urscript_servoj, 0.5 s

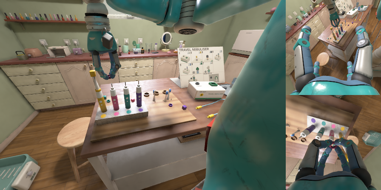R joints 60 53 -52 109 80 -100 39, 431 -227 227, 0 0 -100, 91 42 0, 14, tips 0 -13 122, 13 0 123, 0 14 123, -14 0 123. L joints 34 50 -1 121 -73 74 -89, 398 173 420, 14 -91 -40, -86 -31 40, 126, tips 0 73 123, 73 0 123, 0 -73 123, -73 0 123. Torso joints 535. Base. Head -49 33. Camera 134 -67 349, 55 -63 -55, -75 -66 0
servoj([1.0489, 0.9201, -0.8994, 1.9037, 1.3963, -1.7408, 0.6770]) # right
rq_move(226) # right
set_thumb([0.000, -0.013, 0.122]) # right
set_index([0.013, 0.000, 0.123]) # right
set_middle([0.000, 0.014, 0.123]) # right
set_ring([-0.014, 0.000, 0.123]) # right
servoj([0.5847, 0.8684, -0.0259, 2.1057, -1.2680, 1.3001, -1.5576]) # left
rq_move(0) # left
set_thumb([0.000, 0.073, 0.123]) # left
set_index([0.073, 0.000, 0.123]) # left
set_middle([0.000, -0.073, 0.123]) # left
set_ring([-0.073, 0.000, 0.123]) # left
set_torso([0.535])
set_base([0.000, 0.000, 0.0000])
set_head([-0.8538, 0.5770])

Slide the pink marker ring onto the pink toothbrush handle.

servoj([0.9971, 0.9034, -0.9356, 1.7750, 1.3198, -1.6625, 0.5489]) # right
rq_move(255) # right
set_thumb([0.000, 0.004, 0.112]) # right
set_index([-0.012, 0.000, 0.106]) # right
set_middle([0.000, -0.011, 0.107]) # right
set_ring([0.010, 0.000, 0.108]) # right
set_base([0.000, 0.000, -0.0004])
set_head([-0.8510, 0.5759])
